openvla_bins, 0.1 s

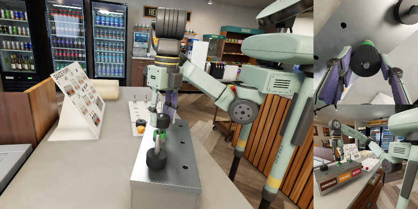R 13 39 495, -8 94 34, -76 16 -63, 46. Base. Camera 397, 8 -94 -34

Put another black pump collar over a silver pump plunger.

128 133 130 128 128 128 79 128 128 128
